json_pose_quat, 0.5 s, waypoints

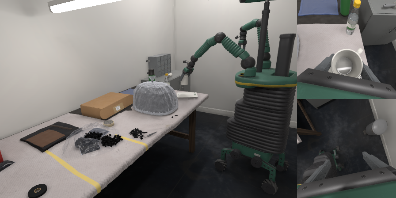R 366 -439 1143, 0 0 -100, 0 -100 0, 110. L 679 234 943, 53 -6 -85, -12 -99 0, 79. Base. Camera -526 1885 1424, 69 -64 -32, -70 -72 -6
{"right": {"position": [0.366, -0.439, 1.143], "rotation": [0.001, -1.000, 0.000, 0.001], "gripper": 0.110}, "left": {"position": [0.679, 0.234, 0.943], "rotation": [0.014, 0.960, -0.058, 0.274], "gripper": 0.079}, "base": [0.000, 0.000, 0.000]}

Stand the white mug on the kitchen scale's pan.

{"right": {"position": [0.366, -0.440, 1.143]}, "left": {"position": [0.678, 0.236, 0.839], "rotation": [0.017, 0.960, -0.057, 0.272], "gripper": 0.063}}
